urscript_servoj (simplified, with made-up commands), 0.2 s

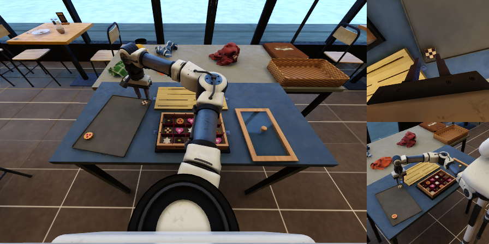R joints 20 96 -87 82 -85 93 -105, 788 213 45, 0 0 -100, 23 97 0, 38. Torso joints 592. Base. Head 0 52. Camera 246 0 511, 62 0 -78, 0 -100 0
servoj([0.3449, 1.6725, -1.5255, 1.4270, -1.4804, 1.6314, -1.8270])
rq_move(167)
set_torso([0.592])
set_base([0.000, 0.000, 0.0000])
set_head([0.0002, 0.9005])

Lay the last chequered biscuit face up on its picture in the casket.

servoj([0.3273, 1.6545, -1.5423, 1.4133, -1.4995, 1.6091, -1.8243])
